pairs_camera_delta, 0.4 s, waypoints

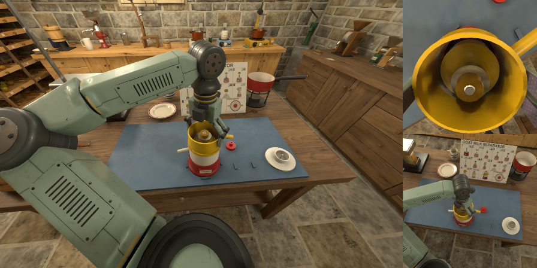R 12 6 476, 1 71 71, 87 35 -35, 115. Base. Head -5 45. Camera 529, 0 -71 -71

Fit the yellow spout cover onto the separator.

position x=+0 y=+0 z=+0 rotation rx=-0.5 ry=+0.0 rz=+0.0 grip=+5
